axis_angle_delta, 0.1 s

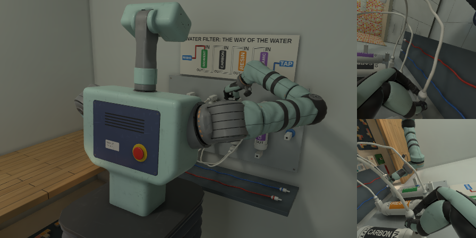R 542 -69 1156, 47 7 -88, 1 100 9, 3, tips 14 28 104, 13 50 105, 6 38 53. L 547 169 925, 47 12 -88, 1 99 14, 4, tips 11 -27 104, 13 -51 105, 6 -38 52. Camera -618 -493 1433, 82 49 -28, 52 -86 1

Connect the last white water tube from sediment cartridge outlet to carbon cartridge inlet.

right position: 0.4 0.0 0.1; rotation: -0.01 -0.29 0.96 1.6; gripper: 0.0; thumb: 0.3 2.9 -1.4; index: 0.6 -2.8 -1.6; middle: 0.0 0.0 0.0
left position: 0.3 0.0 0.0; rotation: -0.01 0.05 -1.00 1.0; gripper: 0.0; thumb: 0.2 -1.3 -0.4; index: 0.2 1.3 -0.4; middle: 0.0 0.0 0.1
